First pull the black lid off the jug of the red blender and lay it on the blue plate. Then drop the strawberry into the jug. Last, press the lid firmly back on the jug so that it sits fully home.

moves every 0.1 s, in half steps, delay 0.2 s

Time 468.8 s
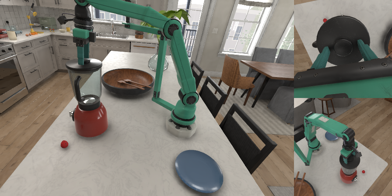C531 R437555407489599499490500599076

R500500500500500500462
hold
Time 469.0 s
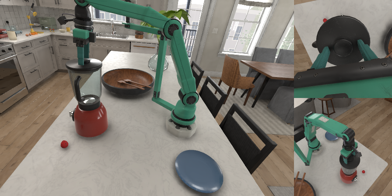C531 R437556407489599499490500599076

hold
hold
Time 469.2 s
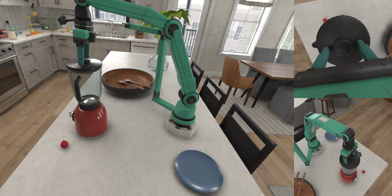C531 R437556407489599499490500599064

hold
hold
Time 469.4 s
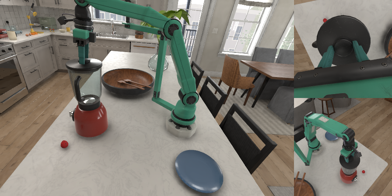C531 R437556407489599499490500599051

R500488500
R502474499
R509450495
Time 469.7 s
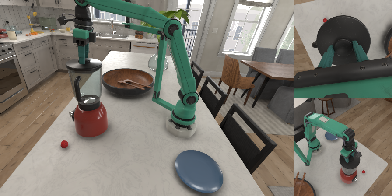C531 R437555407489599499490500599051

R521434491500498500500
R554436476500492500500
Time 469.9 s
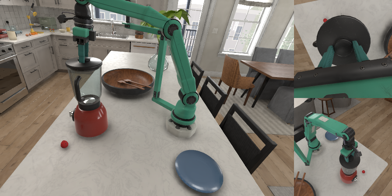C531 R437552407489599499490500599051

R589450461500488500500
R618472449500482500500
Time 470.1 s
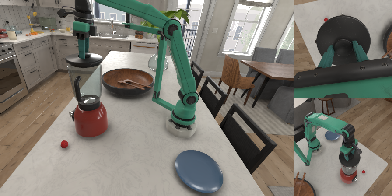C531 R440547406489599499489500599051

R631494444500480500500
R637512442500476500500
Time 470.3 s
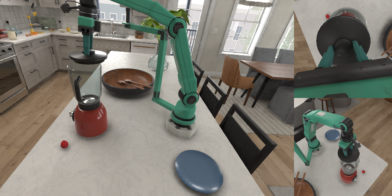C531 R448544402489599498484500599051

R637526442500476500500
R634536442500474500500
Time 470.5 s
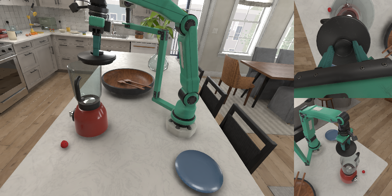C531 R459544398489599498478500598051

R634544442502472499500
R632552441500468497500
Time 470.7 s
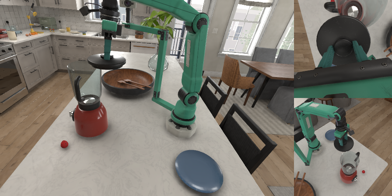C531 R470547393489599497472500596051

R630556442502466499500
R628562444500462500500
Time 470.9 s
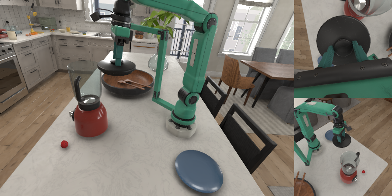C531 R480551389489599496464500593051

R627566442500460500500
R626570443500458500500
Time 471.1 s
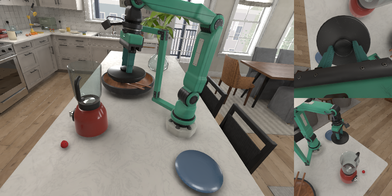C531 R490555385490599495455500589051

R623574443502456499500
R621578444502454499500
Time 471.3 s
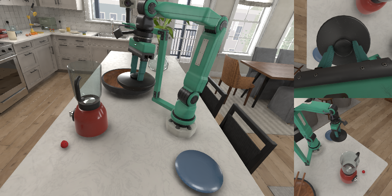C531 R500561380490599494445500584051

R620582445500450500500
R618584447500448500500
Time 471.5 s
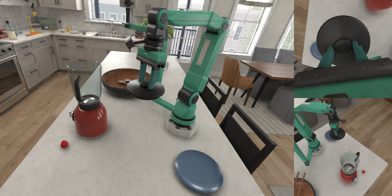C531 R509567376491599493435500576051

R615588446500448500500
R612590449500448500500
